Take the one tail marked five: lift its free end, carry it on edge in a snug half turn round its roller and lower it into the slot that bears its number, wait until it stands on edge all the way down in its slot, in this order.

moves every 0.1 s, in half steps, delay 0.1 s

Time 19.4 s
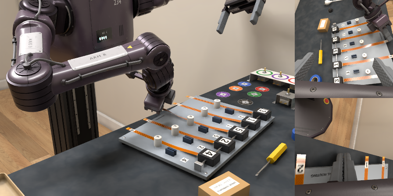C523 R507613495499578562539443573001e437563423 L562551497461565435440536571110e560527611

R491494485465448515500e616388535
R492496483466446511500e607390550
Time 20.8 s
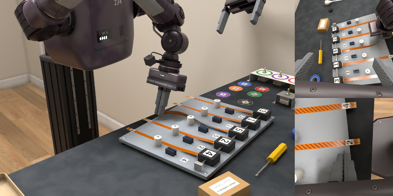C523 R506612482477594474425500566001e477502460 L562551497461565435440536571110e560527610

R498500499500500500500
hold
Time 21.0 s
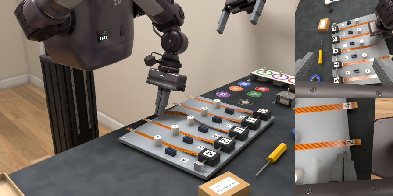C523 R506612482477594475425499566001e477502459 L562551497461565435440536571110e560527610

R498498499500498500500
R497498497498490499500
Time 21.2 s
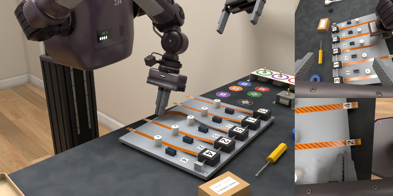C523 R506612482477594474425499566001e477502460 L562551497461565435440536571110e560527610

R500500491498478499500
R504500486501460498500
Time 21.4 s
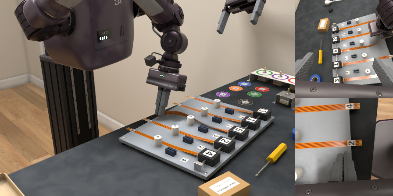C523 R507612481479594473421500562001e477502460 L562551497461565435440536571110e560527611

R507498484501446498500
R509498480500436500500e489476510
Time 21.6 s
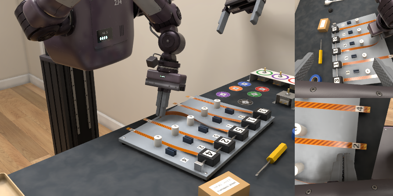C523 R507612480484594470412500547001e476500460 L562551497461565435440536571110e560527611

R513500477500432500500e485476509
R517500477501432498500e482478501
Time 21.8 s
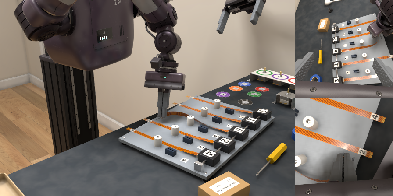C523 R509612477492594467403500523001e475498461 L562551497461565435440536571110e560527611

R520498476501432498500
R522498475500432500500
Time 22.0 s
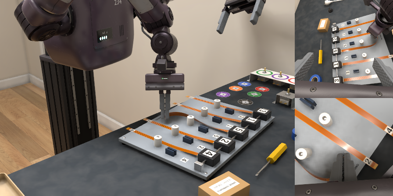C523 R511612475501594466400500498001e473495462 L562551497461565435440536571110e560527611

R524500476500432500500
R532498473501432498500e472488483
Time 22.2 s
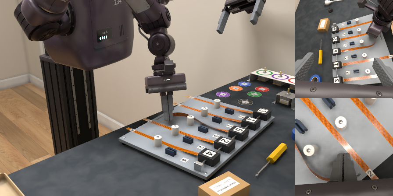C523 R513612473507594467402500478001e470493460 L562551497461565435440536571110e560527611

R536498470501436498500e472492479
R536498468499452497500e480508467
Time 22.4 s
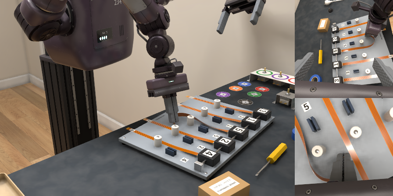C523 R517612470516594470411500454001e467492458 L562551497461565435440536571110e560527611

R537498466499468497500e488522459
R537500466500480500500e494530460
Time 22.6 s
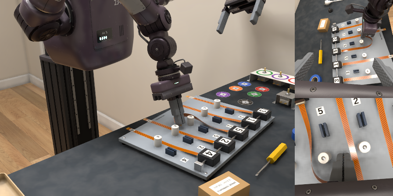C523 R522612466523594474424500436001e465492455 L562551497461565435440536571110e560527611

R537498466500488500500e499532464
R536498470500492500500e500534467
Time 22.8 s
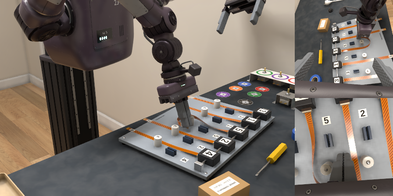C523 R527612462524594475428500431001e464495450 L562551497461565435440536571110e560527611

R535498472500492500500e501534470
R532498473e503534473
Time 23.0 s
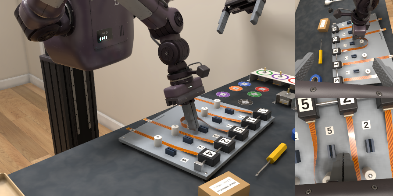C523 R531612458524594476430500429001e464498447 L562551497461565435440536571110e560527611

R530496476499498497500e505530478
R528494482e508520493
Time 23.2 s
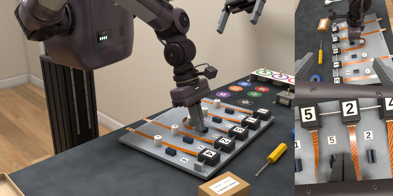C523 R534612456525594476431500428001e464502444 L562551497461565435440536571110e560527611

R526492486499502497500
R524488491
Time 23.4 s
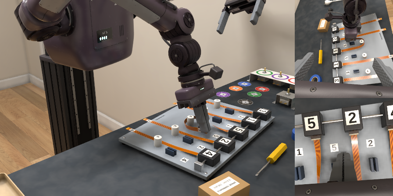C523 R537612454525594476431500427001e464504443 L562551497461565435440536571110e560527611

R520488496499502497500
R517490501
